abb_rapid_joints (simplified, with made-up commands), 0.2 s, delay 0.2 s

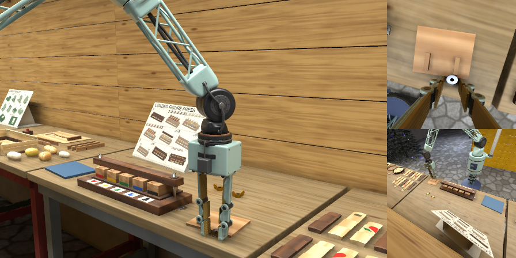R joints 33 50 93 0 37 -42, 739 -457 866, 0 1 -100, 15 -99 -1, 40. Torso joints 145. Base. Camera -4 -1063 1306, 73 66 -17, 67 -74 -1
MoveAbsJ [32.9,50.2,93.2,0.3,36.9,-41.7], v10, fine, tool0;
g_MoveTo 40.3;
Set_torso [145.5];
Set_base [0.0,0.0,0.0];

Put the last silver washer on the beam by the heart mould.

MoveAbsJ [32.9,50.1,93.5,0.4,36.1,-41.8], v10, fine, tool0;
g_MoveTo 43.2;
